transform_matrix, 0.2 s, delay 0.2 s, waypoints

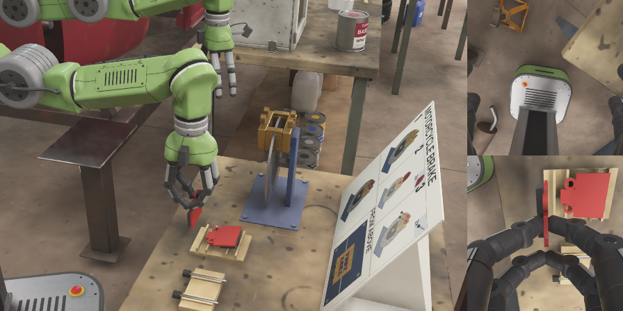R 467 -354 921, 0 -1 -100, 91 -42 0, 0, tips 18 -6 146, 18 8 147, -18 5 145, -18 -5 145. L 579 54 988, 0 0 -100, 15 -99 0, 126, tips 18 74 147, 18 -74 147, -18 -74 147, -18 74 147. Base. Camera 371 -1192 1520, 18 84 -51, 98 -19 3
right matrix: 0.424 0.906 0.002 0.467 0.906 -0.424 -0.005 -0.354 -0.004 0.004 -1.000 0.921; gripper: 0.000; thumb: 0.018 -0.006 0.146; index: 0.018 0.008 0.147; middle: -0.018 0.005 0.145; ring: -0.018 -0.005 0.145
left matrix: 0.989 0.148 0.000 0.579 0.148 -0.989 0.005 0.054 0.001 -0.005 -1.000 0.988; gripper: 0.126; thumb: 0.018 0.074 0.147; index: 0.018 -0.074 0.147; middle: -0.018 -0.074 0.147; ring: -0.018 0.074 0.147
base: 0.000 0.000 0.000

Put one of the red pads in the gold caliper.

right matrix: 0.424 0.906 0.017 0.477 0.906 -0.423 -0.008 -0.356 0.000 0.019 -1.000 0.951; thumb: 0.018 0.010 0.137; index: 0.018 -0.016 0.133; middle: -0.018 -0.016 0.133; ring: -0.018 0.016 0.133
left matrix: 0.989 0.148 0.000 0.579 0.148 -0.989 0.005 0.053 0.000 -0.005 -1.000 0.987
